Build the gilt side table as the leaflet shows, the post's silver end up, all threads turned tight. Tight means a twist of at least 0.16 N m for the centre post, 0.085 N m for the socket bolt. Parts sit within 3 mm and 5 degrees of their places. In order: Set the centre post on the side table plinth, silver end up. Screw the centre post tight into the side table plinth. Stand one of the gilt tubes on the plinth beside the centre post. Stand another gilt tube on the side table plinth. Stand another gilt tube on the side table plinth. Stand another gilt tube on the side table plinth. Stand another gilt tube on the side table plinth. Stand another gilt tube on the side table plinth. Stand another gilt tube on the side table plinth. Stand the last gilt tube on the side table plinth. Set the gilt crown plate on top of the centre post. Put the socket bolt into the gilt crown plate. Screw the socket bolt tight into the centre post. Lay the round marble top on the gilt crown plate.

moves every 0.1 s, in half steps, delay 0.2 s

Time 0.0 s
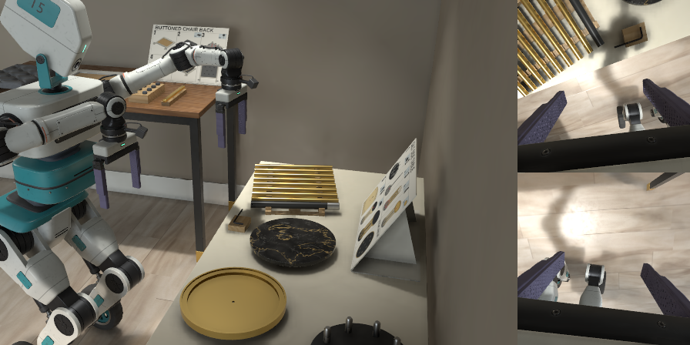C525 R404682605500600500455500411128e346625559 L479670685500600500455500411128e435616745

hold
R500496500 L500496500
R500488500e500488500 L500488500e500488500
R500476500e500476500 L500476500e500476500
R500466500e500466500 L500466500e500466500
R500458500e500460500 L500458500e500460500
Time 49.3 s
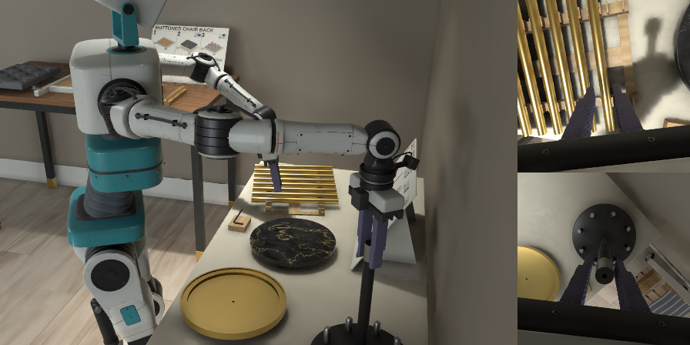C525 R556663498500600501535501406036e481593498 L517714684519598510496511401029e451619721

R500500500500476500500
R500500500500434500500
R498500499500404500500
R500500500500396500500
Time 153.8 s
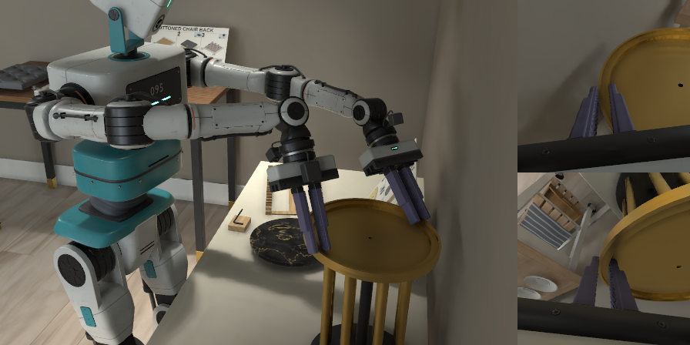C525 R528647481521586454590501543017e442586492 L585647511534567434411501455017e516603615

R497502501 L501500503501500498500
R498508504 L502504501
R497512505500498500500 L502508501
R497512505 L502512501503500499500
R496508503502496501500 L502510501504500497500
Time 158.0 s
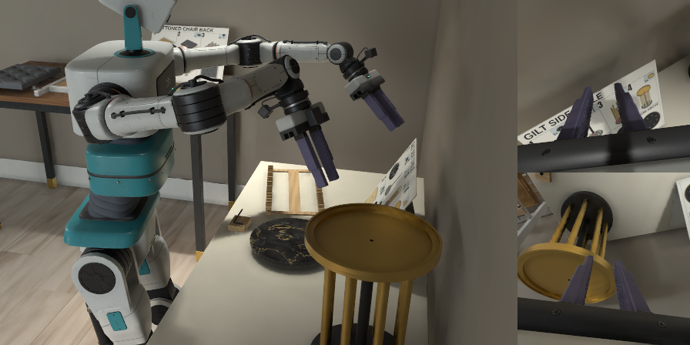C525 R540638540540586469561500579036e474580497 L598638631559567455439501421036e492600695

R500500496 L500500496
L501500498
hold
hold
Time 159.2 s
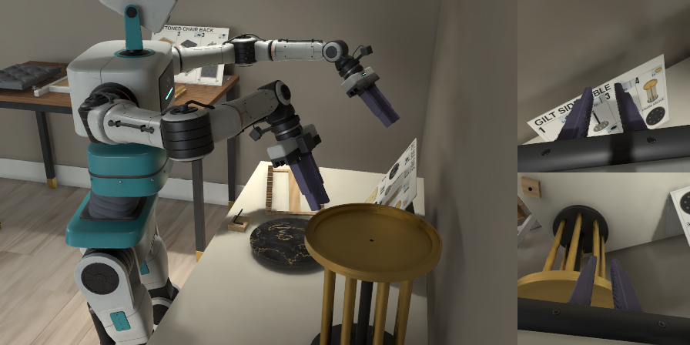C525 R533654534541589480563488577024e468589486 L597638636560567457442501419036e489600697

R447586439515504506500
R445584438514502508500e414528458
R448584437511502508500e420520468
R450584436511504508500e428518477
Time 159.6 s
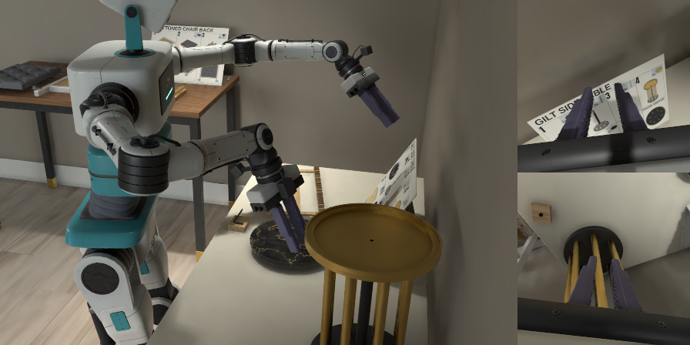C525 R522673521537592490566481573024e450599473 L597638636560567457442501419036e489600697

R451584435511504513500
R452584433509502516500
R457588433507502520500
R461592433504504525500
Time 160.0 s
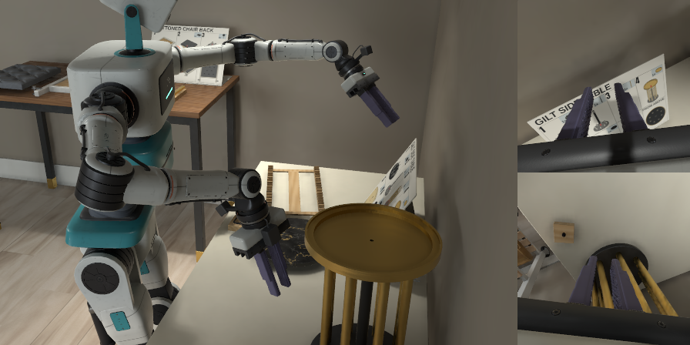C525 R511692507529596497569481570024e434603467 L597638637560567457442501419036e489600697

R467596443500504534500
R476592457496502537500
R486556476496502525500e554514518
R495516493e523502508
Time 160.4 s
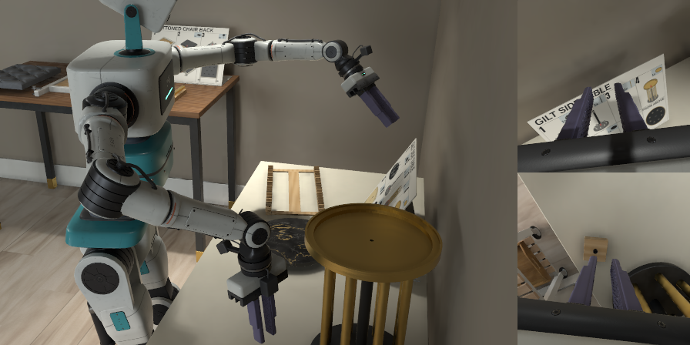C525 R503712493507600499573495568024e436606467 L597638636561567458442501419036e489600697

Re508494502
R502498501500500500500
R502500501
hold
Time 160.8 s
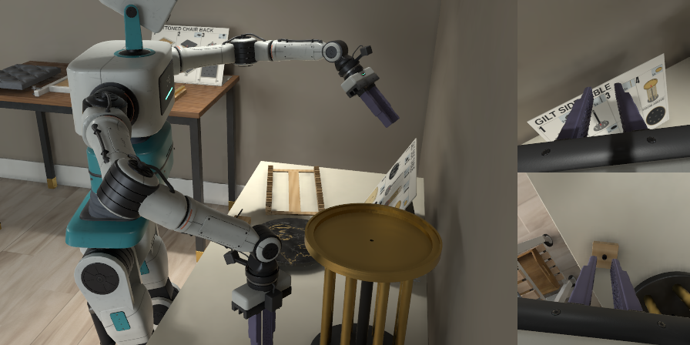C525 R501717491500600498574501567024e443608470 L597638637561567457442501419036e489600697

hold
hold
R500520500503498499500
R502540501
R502542501503498499500
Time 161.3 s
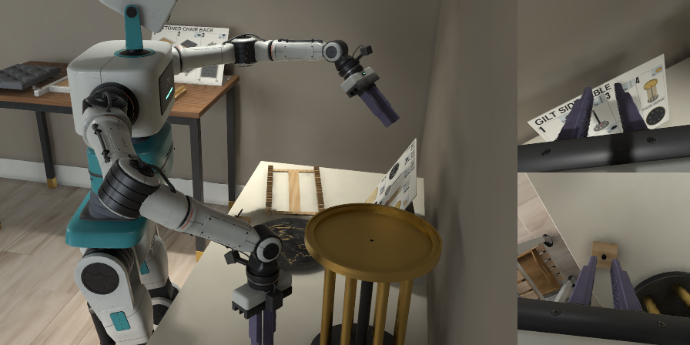C525 R501717491500600498574502567024e444608470 L597638637561567457442501419036e489600697

R500532500
R500522500
R500516500
R500512500
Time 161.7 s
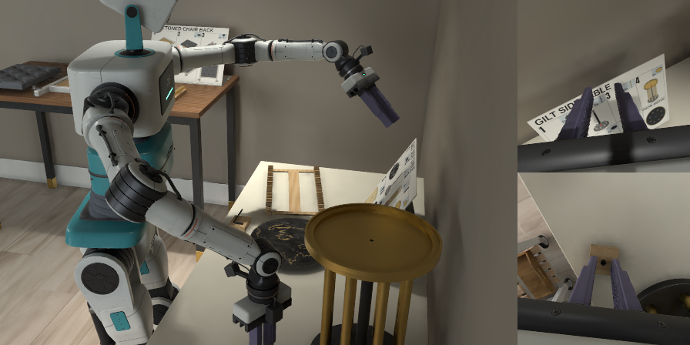C525 R502725491500600500573500569024e446611471 L597638637560567458442501419036e489600697

R500508500
hold
hold
R500508500500500500476
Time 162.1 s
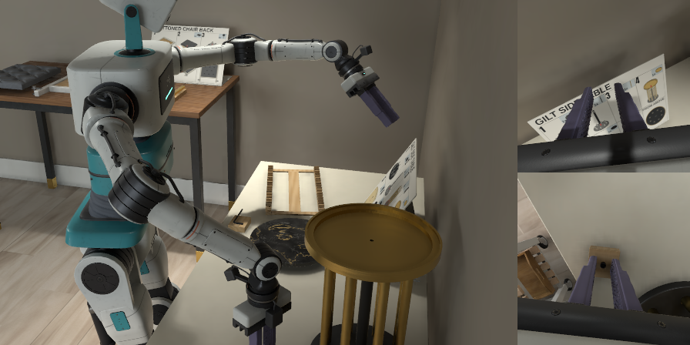C525 R502727492500600500573500568024e447612472 L597638637561567457442501419036e489600697

hold
hold
hold
R501508498
hold
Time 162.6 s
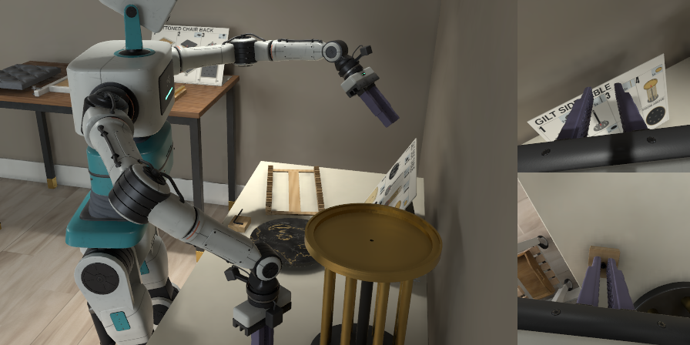C525 R502727492500600500573500569009e447612472 L597638637561567457442501419036e489600697

R499502497
R498468499
R494426499
R477398501
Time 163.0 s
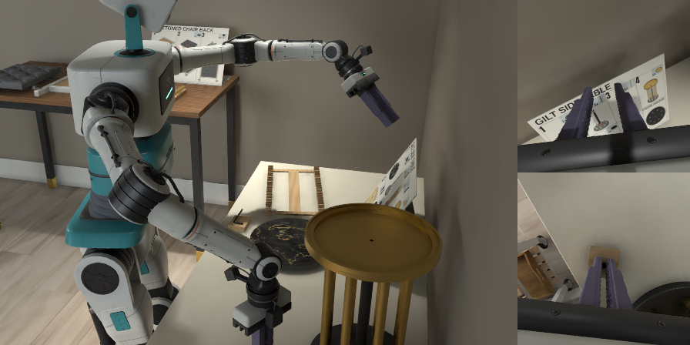C525 R501727491500600500573500569008e447612472 L597638637560567457442501419036e489600697

R460390503
R453388502
R455394503
R471434503
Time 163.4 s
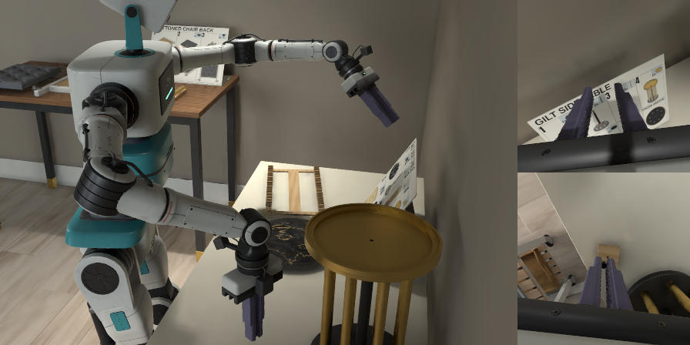C525 R496704492501600499573499569008e434605467 L597638637560567457442501419036e489600697

hold
R500500500
hold
R500492500502496501500
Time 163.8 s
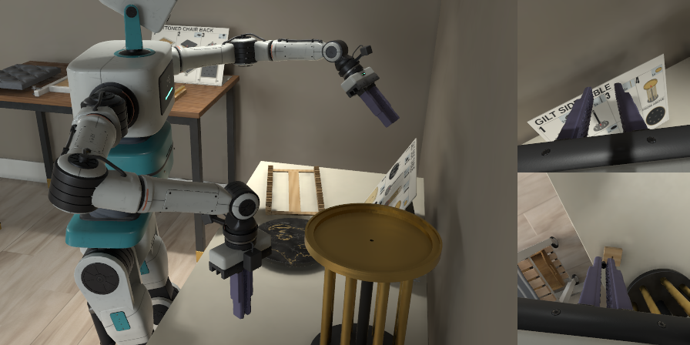C525 R491693492500600500573500569008e424603465 L597638637560567457442501419036e489600697

R500454500505480498500
R504416497508462498500
R511396497508454498500
R521392495505456498500
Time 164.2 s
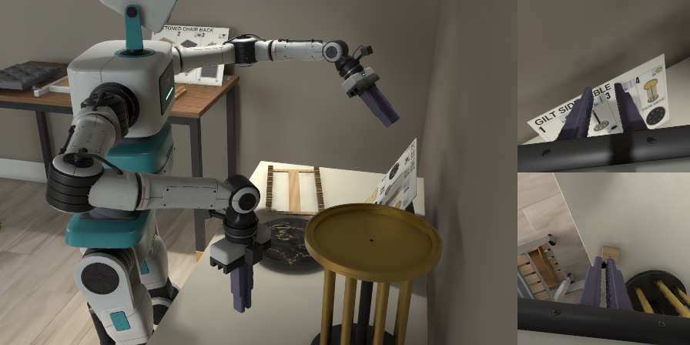C525 R491686492501600502565497576008e422603465 L597638636560567457442501419036e489600697

R535394494504458500500
R549400497503460499500
R565408501501464498500e567474511
R576418503501466498500e577462517
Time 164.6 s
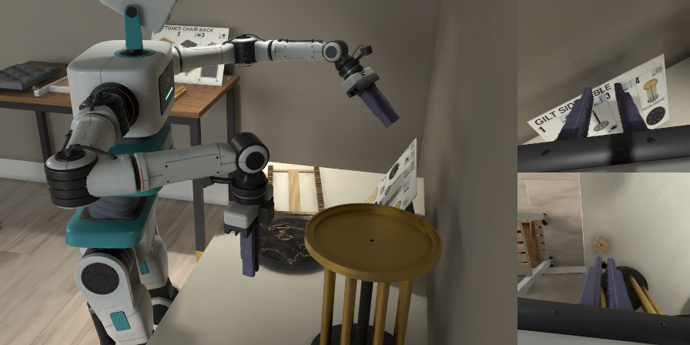C525 R497663491501600507536493593008e423601465 L597638637561567457442501419036e489600697

R588430505499468497500e589462526
R595442509497470496500
R601456512497472496500
R607466513496474495500
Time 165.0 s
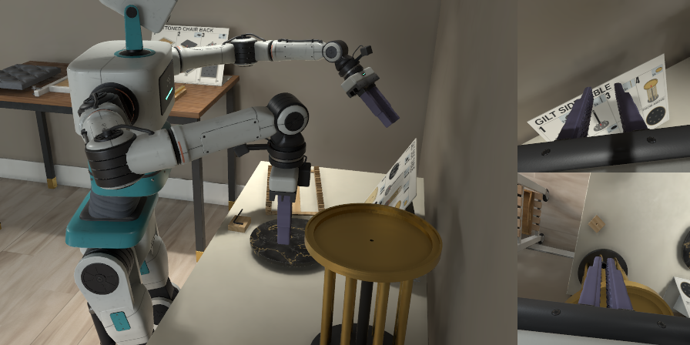C525 R514645492500600508511492599008e440594469 L597638637561567458442501419036e489600697

R609478514495474497500
R610488515492474498500
R602504513488470498500
R586522510486468497500
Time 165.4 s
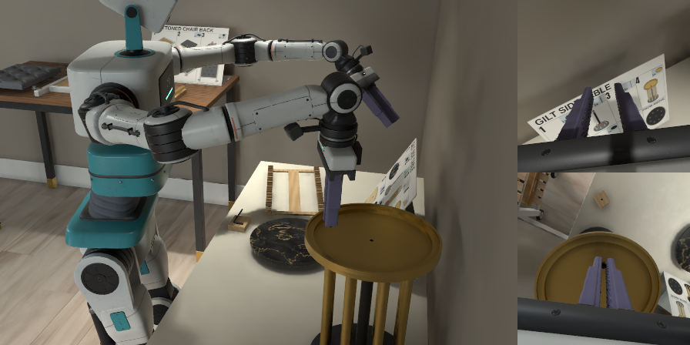C525 R537638495499600506490494599008e462588481 L597638637561567458442501419036e489600697

R550540504490480497500
R517552498
R503536495
R499514497
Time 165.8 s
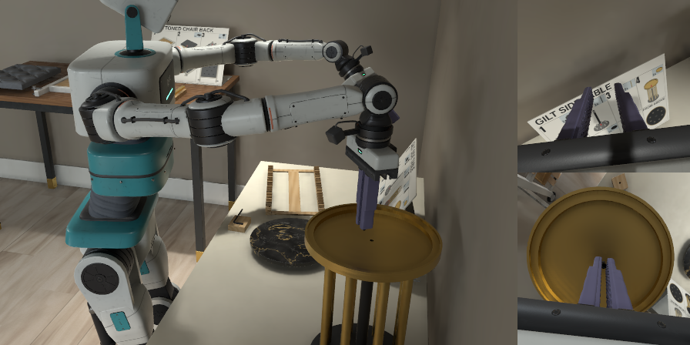C525 R552643497499600499473501596008e478587498 L597638637561567458442501419036e489600697

hold
hold
R509502500
R517504502502500501500
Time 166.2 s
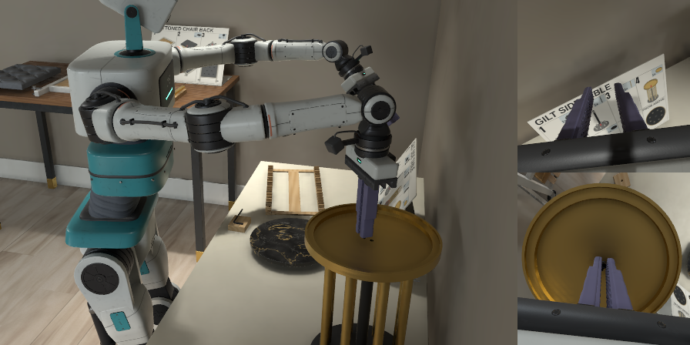C525 R552647497500600499473501596008e478589496 L597638637561567457442501419036e489600697

R519504506
R518504505
R511504501
R504504500
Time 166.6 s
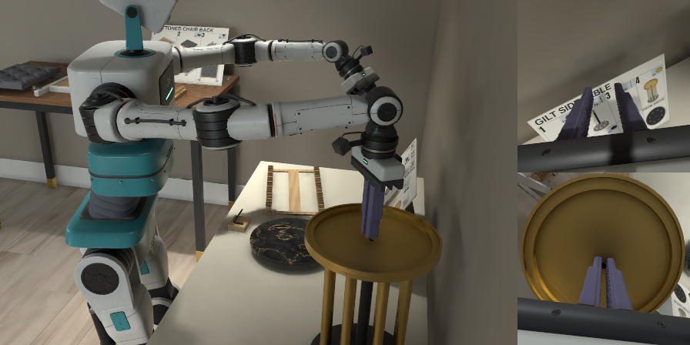C525 R556647498500600500473500596008e481590501 L597638637560567458442501419036e489600697

R500504500
R500506500
R500506500
R500506500
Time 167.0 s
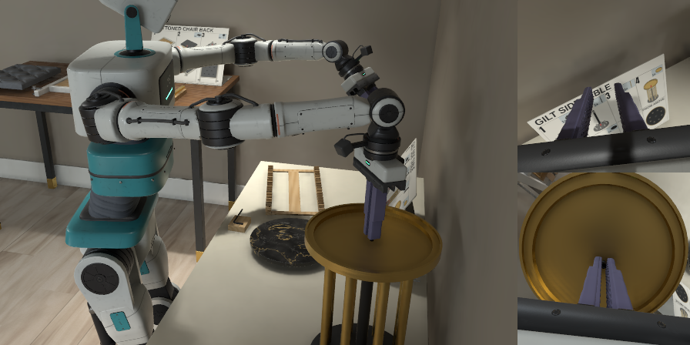C525 R556648498500600500473500596008e482590503 L597638637561567457442501419036e489600697

R500508500
R500508500
R500504500
hold
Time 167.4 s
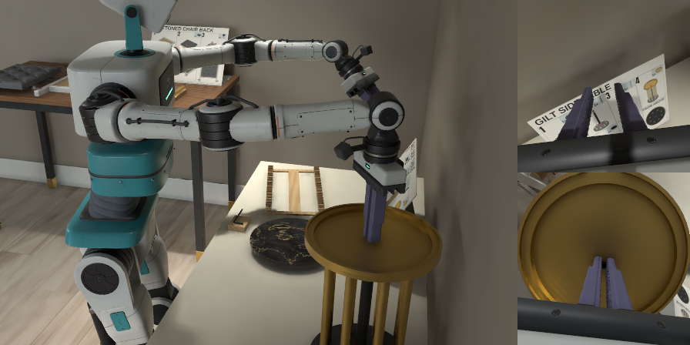C525 R556650498500600500473500596008e482591503 L597638637561567457442501419036e489600697

hold
R500504500500544500500
R500504500501586498500
R502504501501600498500
R502504501501602498500
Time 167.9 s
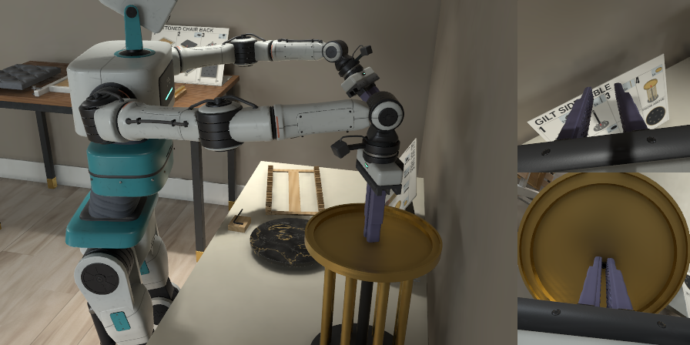C525 R556650498500600500495500600008e482591502 L597638637561567457442501419036e489600697

R501504503500604500500
R502504501500604500500
R502504501501604498500
R502504501501604498500e497494496
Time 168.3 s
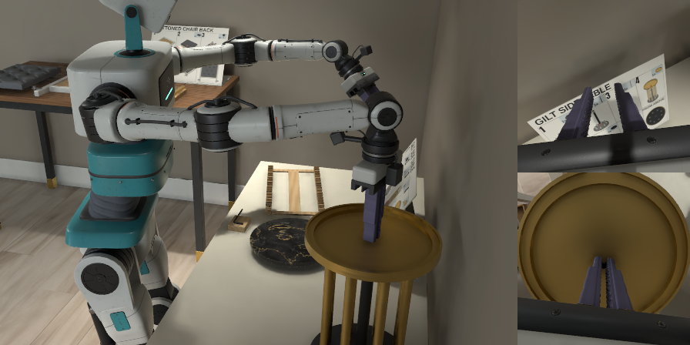C525 R556650498501600500566500575008e481591502 L597638637561567457442501419036e489600697

R502504501501602498500
R502504501501602498500
R502504501501604498500
R502504501500604500500
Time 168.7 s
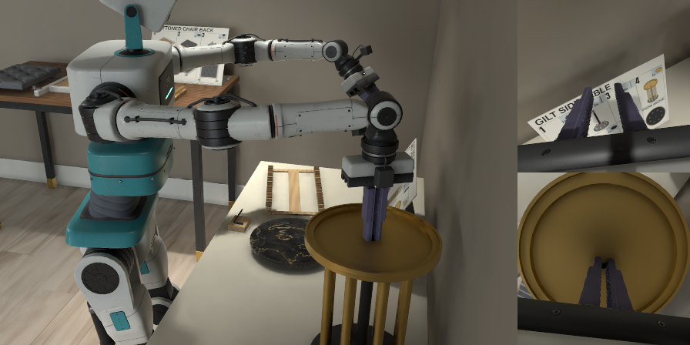C525 R557650498501600499600499507008e481590501 L597638637561567457442501419036e489600697

R502504501500602500500
R502504501501602498500
R502504501501604498500
R502504501501596498500
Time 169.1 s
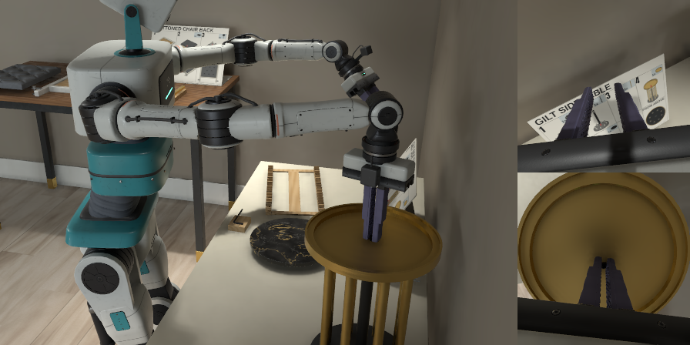C525 R557650498501600498576498435008e482590502 L597638637561567457442501419036e489600697

R502504501500560500500
hold
hold
hold
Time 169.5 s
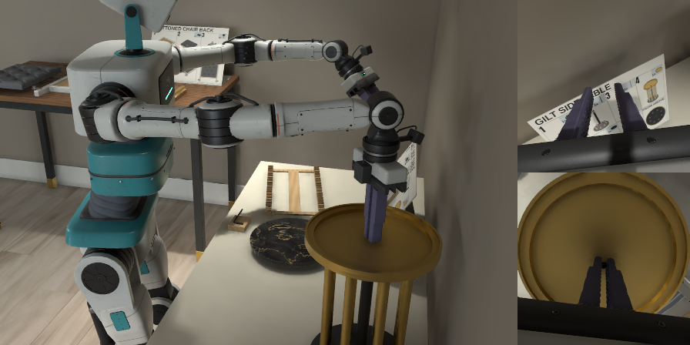C525 R557650498500600498530498405008e482590503 L597638637561567457442501419036e489600697

R502504501502500501512
hold
hold
hold
R499500502500476500500
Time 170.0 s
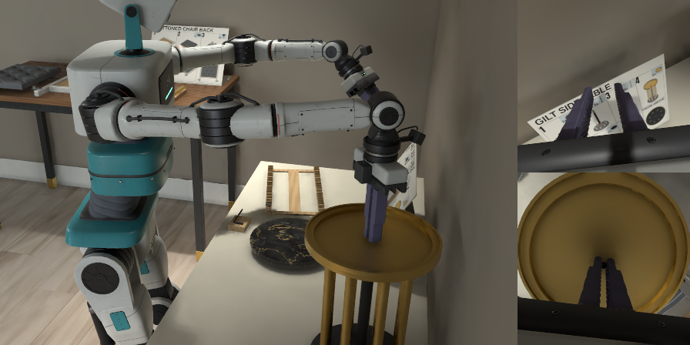C525 R557650498500600498530498405017e482590504 L597638637561567457442501419036e489600697

R499498502500434500500
R500500500500404500500
R500500500500394500500
R498500499500394500500
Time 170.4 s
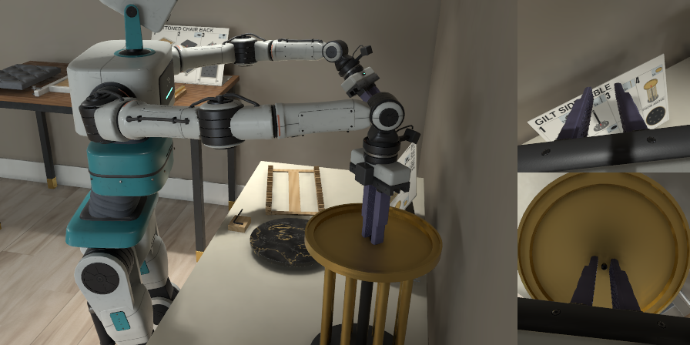C525 R557650498500600498551499414020e482590503 L597638637561567457442501419036e489600697

R498500499500394500500
R498500499499394502500
R500500500499394502500
R500500500500394500500
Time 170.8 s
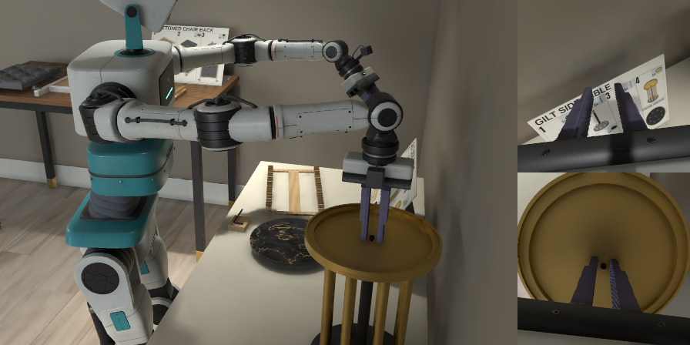C525 R557650498501600499598499478020e481590501 L597638637561567457442501419036e489600697

R498500499500394500500
R498500499500392500500
R500502500499392502500
R501502498499394502500
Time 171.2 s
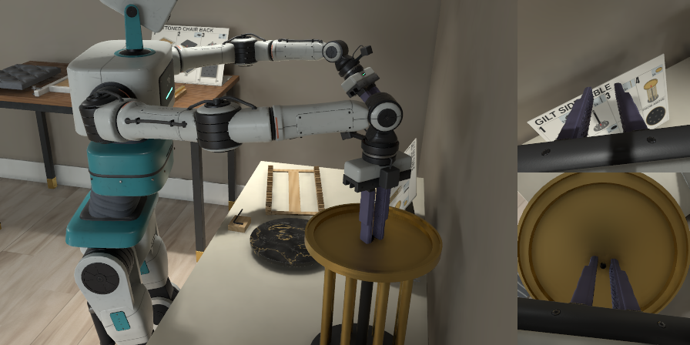C525 R557650498501600500583499555020e481591501 L597638637561567457442501419036e489600697

R501500498500394500500
R500500500500394500500
R500500500499394502500
R502500501499394502500
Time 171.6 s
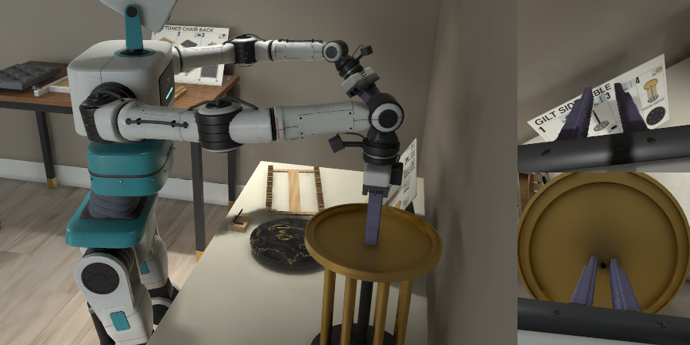C525 R557650498500600500516500599020e482591502 L597638637560567457442501419036e489600697

R503500499500394500500
R501500498502394501500
R500500500499392502500
R499500502499392502500
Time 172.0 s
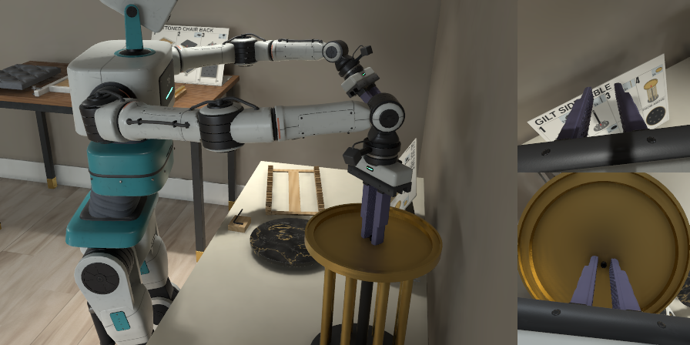C525 R557650498500600500440500580020e482592503 L597638637560567457442501419036e489600697

R500500500499394502500
R500500500500394500500
R500500500500394500500
R500500500499394502500
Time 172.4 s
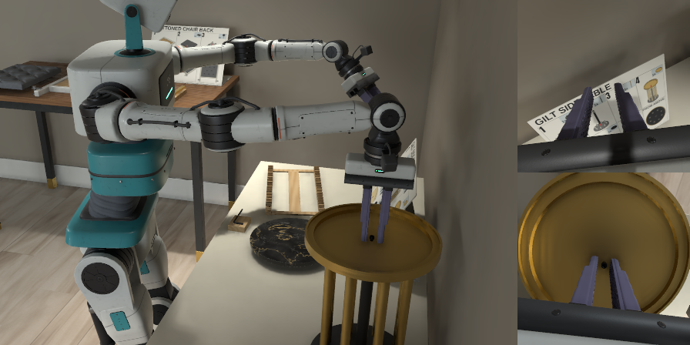C525 R557650498499600499401499511020e483592504 L597638637561567457442501419036e489600697

R500500500499394502500
R500500500501394503500
R500500500501394503500
R500500500500418500480
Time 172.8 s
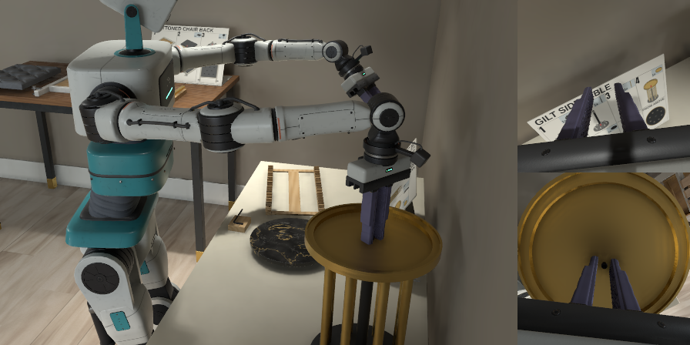C525 R557650498500600498424499435020e482592503 L597638637560567457442501419036e489600697

R500500500500460500500
hold
hold
hold
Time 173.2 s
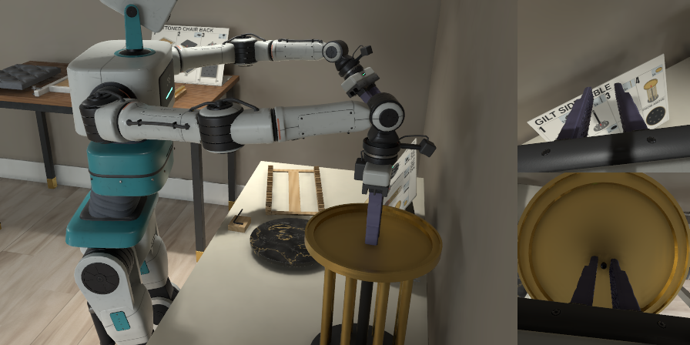C525 R557650498500600499472499404020e482592503 L597638637561567457442501419036e489600697

hold
hold
hold
R500500500500524500500
R500500500498568499500
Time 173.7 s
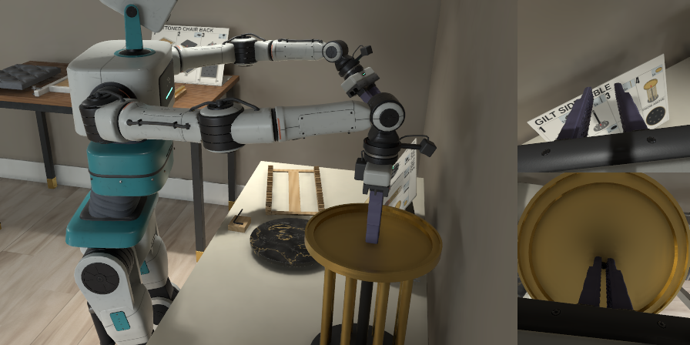C525 R557650498500600499472499404009e483592503 L597638637561567457442501419036e489600697

R499500502498596499500
R499500502501604498500e498490499
R499500502501606498500
R501500503501606498500
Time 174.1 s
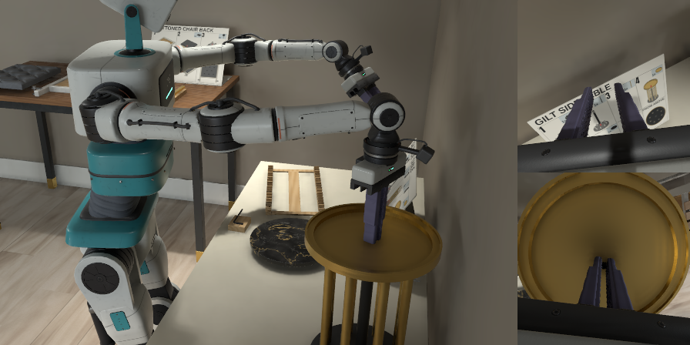C525 R557650498499600498427498432009e483592503 L597638636560567457442501419036e489600697

R501500503501606498500
R501500503501606498500
R501500503501606498500
R501500503501606498500
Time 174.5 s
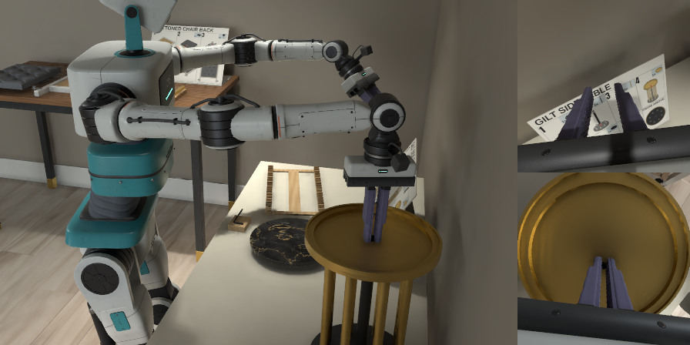C525 R557650498499600499400499506009e483591504 L597638636561567457442501419036e489600697

R502500501501606498500
R504500502501606498500
R504500502499606497500
R504500502499606497500
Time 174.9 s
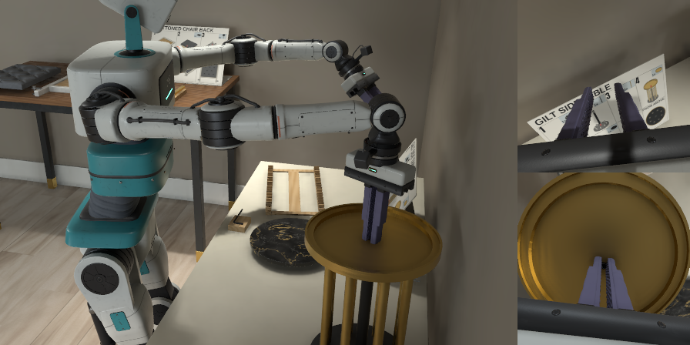C525 R556651498499600500436499577009e483591504 L597638636561567457442501419036e489600697

R504500502499606497500
R504500502499606497500
R504500500499606497500
R503500499501606498500
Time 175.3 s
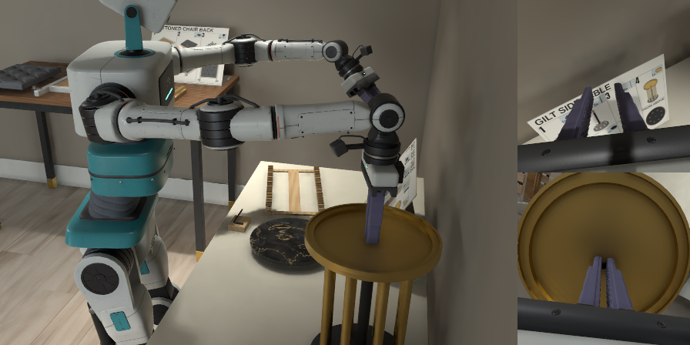C525 R556651498499600500512500599009e482591503 L597638636561567457442501419036e489600697

R503500499499608497500
R503500499499608497500
R503500499499606497500
R503500499499606497500
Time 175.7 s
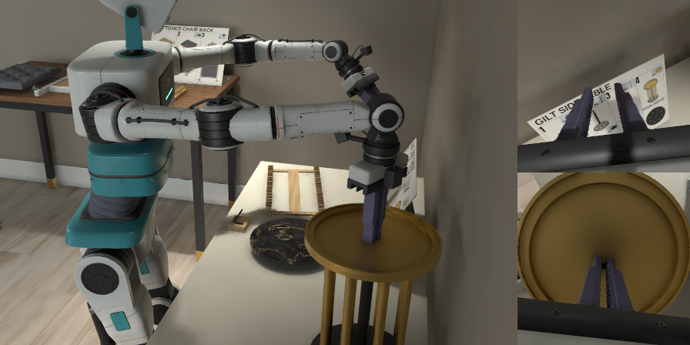C525 R557651498500600499580500559009e482591503 L597638637561567457442501419036e489600697

R503500499501606498500
R503500499501606498500
R501500498499606497500
R501500498499606497500
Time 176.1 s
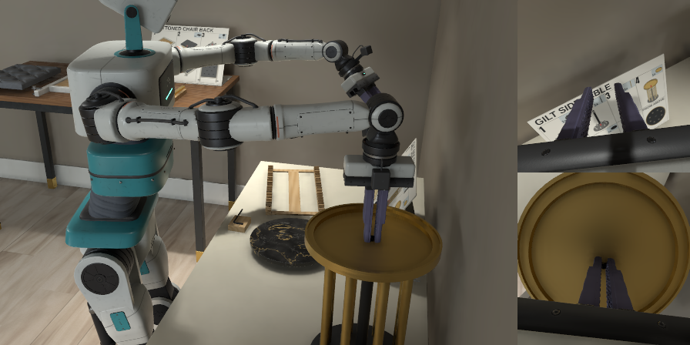C525 R557651498500600499598500483009e482591502 L597638637561567457442501419036e489600697

R501500498501606498500
R500500500501608498500
R500500500500582500500
R500500500500538500500
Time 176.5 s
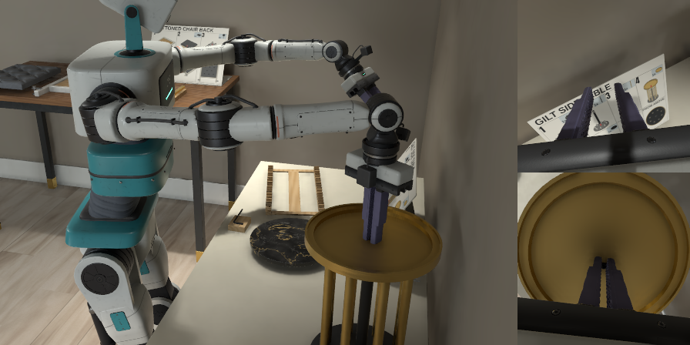C525 R557651498501600499555499417009e482590502 L597638637561567457442501419036e489600697

R500500500500510500500
hold
hold
R500500500500500500511
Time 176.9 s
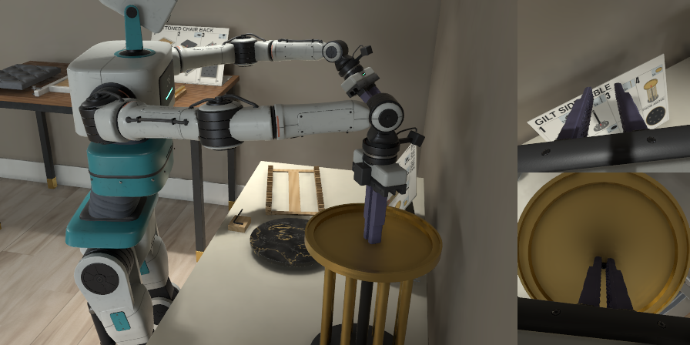C525 R557651498500600499530499405009e482590502 L597638637561567457442501419036e489600697

hold
hold
hold
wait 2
R500500500500476500500
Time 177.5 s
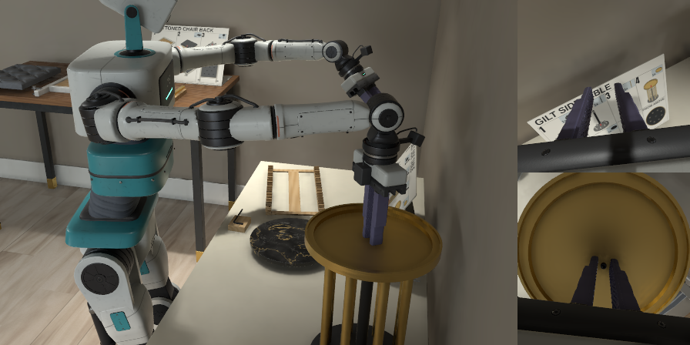C525 R557651498500600498530498405020e482590503 L597638637561567457442501419036e489600697

R500500500500432500500
R500500500500402500500
R500500500499394502500
R500500500499394502500
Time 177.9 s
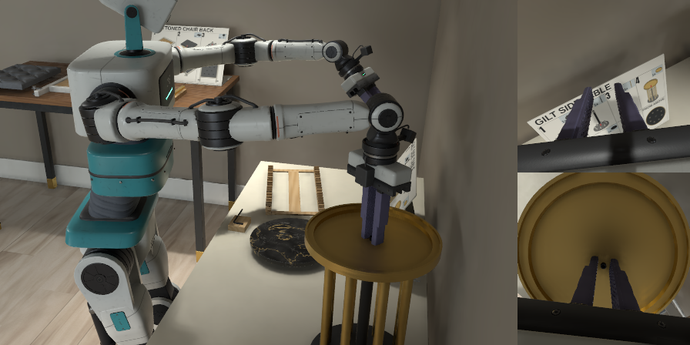C525 R557651498501600499560499420020e482591502 L597638637561567457442501419036e489600697

R502500501500394500500
R500500500500394500500
R500500500500394500500
R500500500499394502500
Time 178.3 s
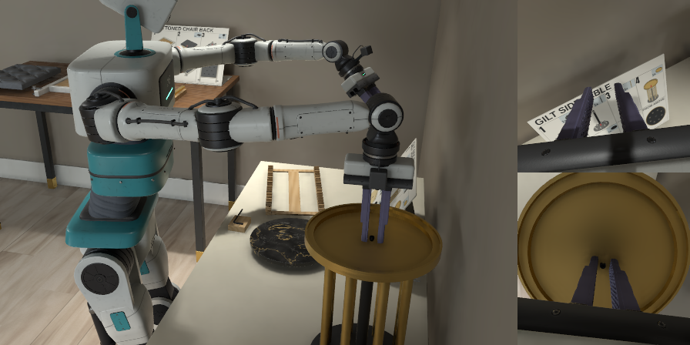C525 R557651498501600499599499489020e482591502 L597638637560567457442501419036e489600697

R500500500499394502500
R499500502500392500500
R500500500500392500500
R501500498500394500500
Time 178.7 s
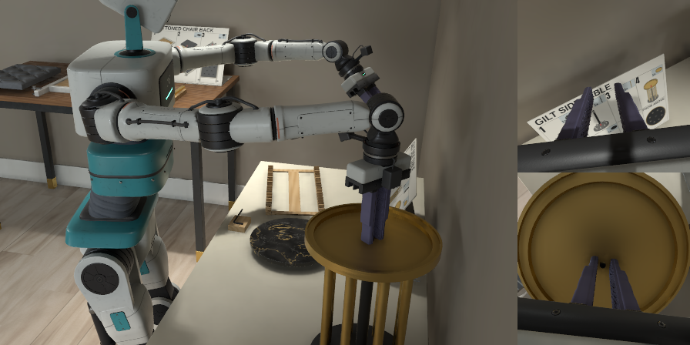C525 R557650498501600500577500564020e482591502 L597638637560567457442501419036e489600697

R500500500499394502500
R500500500499394502500
R500500500500394500500
R500500500500394500500
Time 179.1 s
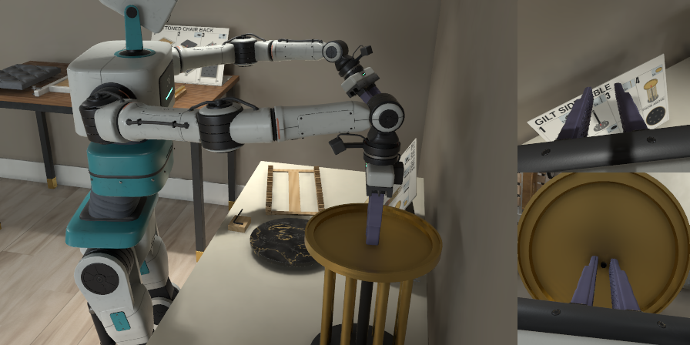C525 R557651498500600500506500600020e482592503 L597638637560567457442501419036e489600697

R500500500499394502500
R500500500499394502500
R500500500502394501500
R500500500502394501500
